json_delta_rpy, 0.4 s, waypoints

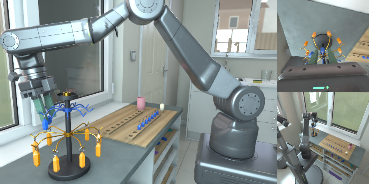R 624 265 178, -25 -5 -97, 20 -98 0, 32. Base. Camera 153 710 381, 34 -92 -19, -93 -36 3

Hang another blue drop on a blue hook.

{"arm": {"position": {"x": 25.2, "y": 0.6, "z": 47.7}, "rotation": {"roll": 0.0, "pitch": 0.0, "yaw": -0.3}}, "base": {"forward": 0.0, "left": 0.1, "turn_left": 0.0}}
